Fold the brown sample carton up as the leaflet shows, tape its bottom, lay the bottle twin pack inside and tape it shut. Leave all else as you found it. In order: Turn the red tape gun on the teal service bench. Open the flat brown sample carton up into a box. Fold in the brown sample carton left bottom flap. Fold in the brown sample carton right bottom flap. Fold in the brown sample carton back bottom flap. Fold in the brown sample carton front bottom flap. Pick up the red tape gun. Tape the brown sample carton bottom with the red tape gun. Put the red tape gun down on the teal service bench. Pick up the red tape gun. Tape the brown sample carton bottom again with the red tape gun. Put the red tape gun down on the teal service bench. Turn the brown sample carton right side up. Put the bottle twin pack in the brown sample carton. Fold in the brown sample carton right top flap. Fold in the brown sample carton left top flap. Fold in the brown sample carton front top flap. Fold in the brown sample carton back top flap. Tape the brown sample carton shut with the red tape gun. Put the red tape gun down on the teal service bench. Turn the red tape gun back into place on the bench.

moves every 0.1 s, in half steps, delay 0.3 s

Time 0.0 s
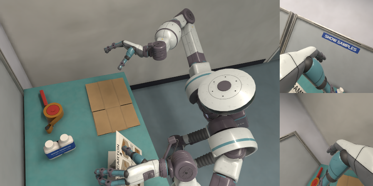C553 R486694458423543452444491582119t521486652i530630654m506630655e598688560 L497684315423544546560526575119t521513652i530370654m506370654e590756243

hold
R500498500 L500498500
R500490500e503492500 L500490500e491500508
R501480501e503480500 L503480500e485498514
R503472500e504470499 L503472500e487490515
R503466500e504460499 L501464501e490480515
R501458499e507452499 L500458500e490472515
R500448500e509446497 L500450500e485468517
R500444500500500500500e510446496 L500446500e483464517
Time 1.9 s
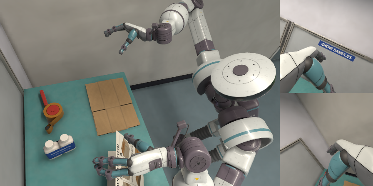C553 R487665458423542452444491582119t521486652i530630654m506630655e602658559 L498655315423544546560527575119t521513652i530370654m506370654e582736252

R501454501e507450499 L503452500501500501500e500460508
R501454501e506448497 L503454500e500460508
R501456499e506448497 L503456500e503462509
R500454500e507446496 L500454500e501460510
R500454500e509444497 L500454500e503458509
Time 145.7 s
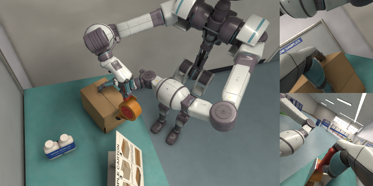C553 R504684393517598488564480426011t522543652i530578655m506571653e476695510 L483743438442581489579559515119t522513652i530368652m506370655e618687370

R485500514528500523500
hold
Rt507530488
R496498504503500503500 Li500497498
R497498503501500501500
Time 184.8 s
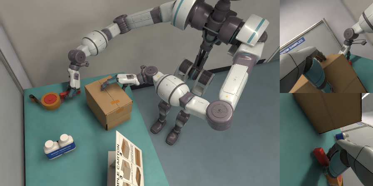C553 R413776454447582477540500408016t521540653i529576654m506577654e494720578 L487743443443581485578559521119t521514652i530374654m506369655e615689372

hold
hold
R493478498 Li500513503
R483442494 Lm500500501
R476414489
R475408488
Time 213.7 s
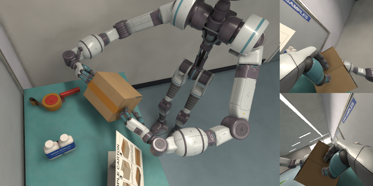C553 R461740458591528470483459410025t521536653i530580654m506582655e496727571 L513740403475529592590541512025t521464653i529421654m506418655e659733382

R516504496535516456500m500514505e519494549 L494502520539486463500i501496501
R516504496535516458500e520494547 L492504518539486460500m499487504
R516506496536514460500i499501501e519490546 L491506520538486459500i500495502
R514510495538514459500e504472548 L490508518536486457500i500494502m499489504
R513508493539514460500m500513505 L490508518535488456500
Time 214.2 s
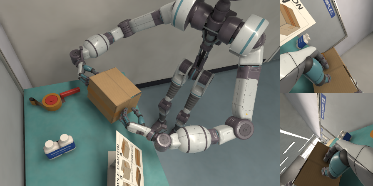C553 R462740459592503460460498408025t521536653i530579654m505582654e503729582 L513740404466503594594503534025t521464653i530422654m506416655e667735383

R513510493541514461500 L487510518535490456500i501492502m499490504
R513510490541512461500i500502501 L487510518534490454500i501492502m499491504
R513512490541510461500m500512506 L487512518532492453500i501491502m499492504
R513512488542510460500i500503501m500511506 L485512517532494453500m499493503e463406452
R512514486542508460500i501503500 L484516515532496453500i500491502e452408458
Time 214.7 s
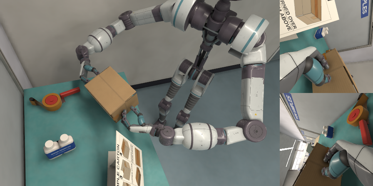C553 R462742459583490445454543423025t521536653i529579655m506582654e502719595 L511742404452489587581457539025t521464653i530423654m506416655e673721373

R510514485543506462500 L483516517532498453500m499494503
R509518483543506462500m501512505 L481518515534500451500i500492501m499495502
R508518482542506460500i500503500 L481518515534502451500m499497502
R508524482542504460500 L481524515534504451500e437456491
R508530482541502459500i500501500m500513505 L480528516535504453500m500498502e441486501
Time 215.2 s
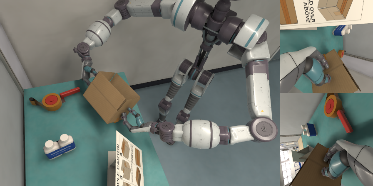C553 R461746458573488433469582451024t521536653i530580655m506580654e493700599 L510746403439487578552419527027t521464653i530420655m505415656e666698361

R508536479535502464500 L481534515531504460500i500496502m500499501e447510509
R509542480523502475500i500499500 L484538515522504471500
R510536482513500485500 L487534518513504485500i500497502m500500501
Ri500499500m500513505 L488518520i500497501m500501500
R515502486
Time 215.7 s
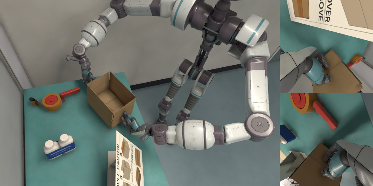C553 R459754457567492426498599487025t521536653i530582655m506580654e487696591 L507754402433491574514401501028t521464653i530417655m505416656e654688359

Rm500513505 Lm500499500
Ri500499500 L491498520i500491502
Lm500498500
R509498492 L498498516i499490502
R501496504 L511496509504502502500i499489502
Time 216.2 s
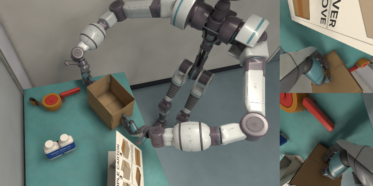C553 R459759456567493426503600494025t521536653i530581654m506581655e486700587 L506759401433493574507400496023t521464653i530423654m506419655e651690360

R495480515494502500500 L523484501503502503500m500500499
R494454520491502503500m500505502 L526464492500502506500i500491502m500501499
R491426520487500507500m500495498 L523434486494502511500i500501500m500502500
R494408517483500508500m500489496 L517408492491502517500i501506499e543462487
R494400514480498511500m500490496e496432534 L513398493490502521500i500507499e543460487
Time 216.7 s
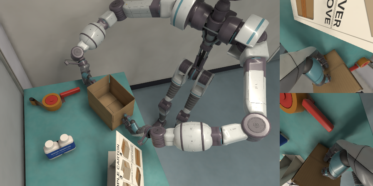C553 R458758458567492426504600493030t521536653i530580654m506591659e486698589 L509758402433491574507400495028t521464653i529414656m506418655e654690359

R494402514477498514500 L510396493488502525500e543468490
R493416513471496519500m500498499 L510412493485504531500e544492497
R495436513464494526500 L512430492479506539500
R494448511457494530500 L514446492475508546500
R494456514454492530500e522534520 L513454493472508552500
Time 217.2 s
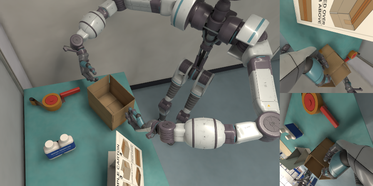C553 R457735462569487428495597478025t521535653i530580654m506581655e486683598 L513735400436488575522403503025t521464653i530419655m506420655e665681356

R493456515453492531500e536584518 L513458493470508553500
R494460517453492531500e548622510 L513460493470510550500
R491458511454492533500t500497500i500503500m500503500e548634490 L516460493468512547500t500502500i500498500m500497500
R489464503460494533500t500494500i500507500m500506500e540632467 L519466493465512542500t500506500i500494500m500494500
R479466475468496533500t500491500i500509500m500509500 L521468493461514537500t500509500i500491500m500491500
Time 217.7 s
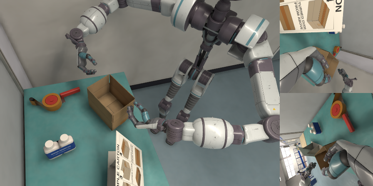C553 R456720465577482439474579444025t521535653i530580654m506581655e490685603 L517720398447483583559422521025t521464653i529419655m506420655e676692359

R468480440484500532500t500489500i500510500m500510500 L524478496457514530500t500511500i500490500m500490500
R456486410496506531500i500508500m500508500 L526482498455516526500t500511500i500490500m500489500
R452492397503510530500e465524411 L526484498454516519500t500511500i500490500m500489500e514476492
R450496393508512531500t500498500e467524407 L527488502453514514500t500511500i500489500m500489500e516462488
R449496388511512531500e461506407 L530486505449514513500t500511500i500489500m500490500e519454485
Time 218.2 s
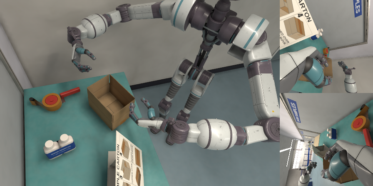C553 R452712462585490448458548423044t521526654i530590654m506590655e495709595 L523712398462498592584457533043t521473653i529410655m505410655e681701363

R448494387511514531500e458490410 L532490505446514513500t500511500i500489500m500490500e520454486
R449498383509514533500e463488409 L534490507445516511500t500511500i500490500m500490500
R448496381510516534500e467486404 L535490505445516511500t500511500i500490500m500489500
R446496380510516534500e470482399 L534488507442514511500t500511499i500490499m500489499
R446496380510516534500 L534490507442514511500t500511499i500490499m500489499
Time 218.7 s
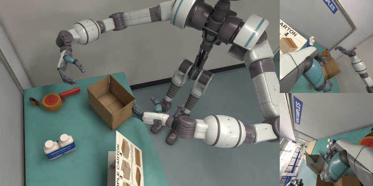C553 R438711434579516441440538429053t521522653i530595654m506595655e485712570 L530710398472534590593485535078t521491654i530393655m505393655e685692360

R449500380510516534500 L534492509445516511500t501510499i500491500m500489500
R449504383510516534500 L535494511445516511500t501509499i500494500m500491500
R453514390509514533500 L535492511443514513500i500495499
R457528397509514530500 L535492511442514511500
R463548409509512527500 L536492512443516510500
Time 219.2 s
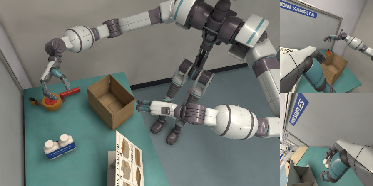C553 R424711404564542436424523439053t521522653i530595654m506595655e478707543 L539709399476572565597511523114t521509653i530375654m505375654e692680358

R464560416508512526500 L536494512443516510500e528470501
R465566420506512524500 L536496512445514511500e531476504
R471564429507510521500 L532498511449512510500e527484505
R483538456504508516500 L521498508467508506500
R493518484 L508498503489504503500
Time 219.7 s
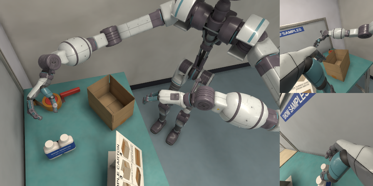C553 R412720378546561435416507447053t521522653i530595654m506595655e478704517 L549709400473593525596528500119t522514652i530372654m505370654e699671358

hold
hold
hold
hold
hold
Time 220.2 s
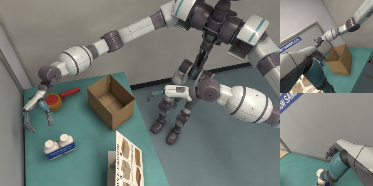C553 R408729369536567435413500451053t521522653i530595654m506595655e480704507 L553708401469595504594531487119t522514652i530372654m505370654e703669359

R500500497
hold
hold
hold
hold
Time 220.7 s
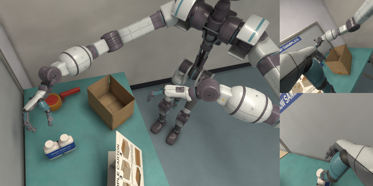C553 R407729368536567435413500451053t521522653i530595654m506595655e480704507 L553708401469595504594531487119t522514652i530372654m505370654e703669359

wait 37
R512540480500498500500
R522576462
R528588454501498499500
R522564457
R519546462e516504465
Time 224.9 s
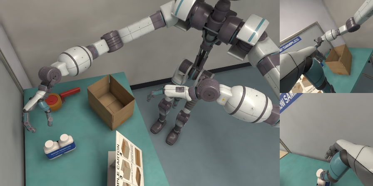C553 R408731367536567435413499451053t521522653i530595654m506595655e481705506 L553708401469595504594531487119t522514652i530372654m505370654e703669359

R518540472
R510522485
hold
hold
R501502499t500503500i500499500m500498500
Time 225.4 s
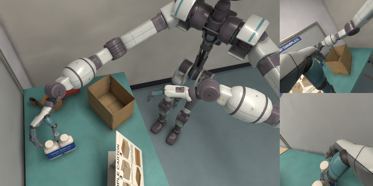C553 R414748357537567436414500450053t521522653i530595654m506595655e486709495 L553708401469595504594531487119t522514652i530372654m505370654e703669359

Rt500506500i500495500m500494500
Rt500509500i500492500m500491500
Rt500505500i500490500m500495500
Rt500504500i500495500m500495500
Rt500504500i500499500m500495500
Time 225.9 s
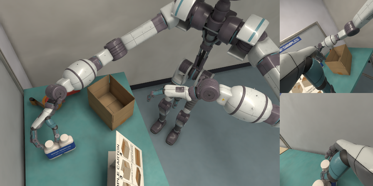C553 R414749356537567436413500450048t521524654i530593654m506592655e487709495 L553708401469595504594531487119t522514652i530372654m505370654e703669359

Rt500506498i500497499m500498499
Rt501517495i500489497m500496498
Rt503526492i499482495m500493497
Rt503524493
Rt503524493i499482495m500492497
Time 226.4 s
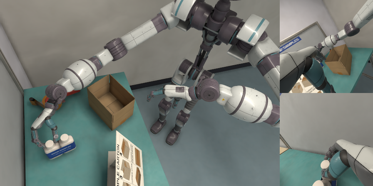C553 R414749356537567436413500450034t521531654i530586655m506584655e487709495 L553708401469595504594531487119t522514652i530372654m505370654e703669359

hold
Rt503523494m501493498
Rt503522494i500483496
Ri500484496m500494498
R499498501t503521494i500485496
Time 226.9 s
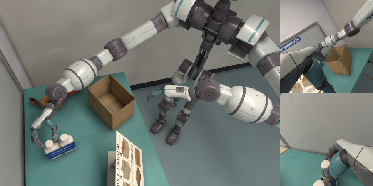C553 R414749356537567436413500450031t521532653i529585654m506583654e487709495 L553708401469595504594531487119t522514652i530372654m505370654e703669359

Rt502519495i500486496m500495498
hold
R500498500t502518496i500487497
Rm500495499
hold
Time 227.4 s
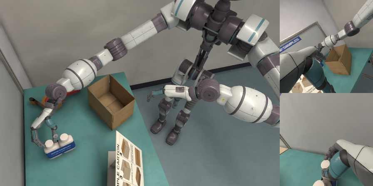C553 R414749356537567436413500450032t521532653i530585654m506583654e487709495 L553708401469595504594531487119t522514652i530372654m505370654e703669359

Rt503518496i499487497m500496499
R500494500t503516496i499488497
R500462500
R501426501t502515497
R506404506501498501500i500489498m500497499
